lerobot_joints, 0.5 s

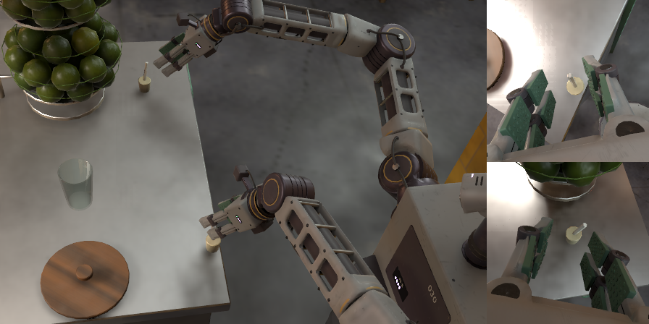R joints 47 108 -35 97 -84 59 -160, 539 -692 129, 67 -15 -73, -33 -94 -11, 48. L joints 136 7 -107 99 -70 52 -141, 481 -206 117, 40 -38 -84, -77 -63 -8, 48. Torso joints 493. Camera 683 497 1190, -20 -61 -77, -98 18 11
{"right_j1.pos": 46.7, "right_j2.pos": 107.6, "right_j3.pos": -34.7, "right_j4.pos": 96.5, "right_j5.pos": -83.6, "right_j6.pos": 58.7, "right_j7.pos": -160.2, "right_grip.pos": 43, "left_j1.pos": 135.8, "left_j2.pos": 7.0, "left_j3.pos": -106.5, "left_j4.pos": 99.0, "left_j5.pos": -70.0, "left_j6.pos": 51.8, "left_j7.pos": -141.1, "left_grip.pos": 42, "t1.pos": 492.9}

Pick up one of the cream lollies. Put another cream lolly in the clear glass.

{"right_j1.pos": 42.2, "right_j2.pos": 99.3, "right_j3.pos": -29.7, "right_j4.pos": 90.2, "right_j5.pos": -92.5, "right_j6.pos": 58.5, "right_j7.pos": -161.3, "right_grip.pos": 43, "left_j1.pos": 134.1, "left_j2.pos": 3.6, "left_j3.pos": -108.1, "left_j4.pos": 96.5, "left_j5.pos": -72.4, "left_j6.pos": 49.9, "left_j7.pos": -140.0, "left_grip.pos": 42, "t1.pos": 492.9}
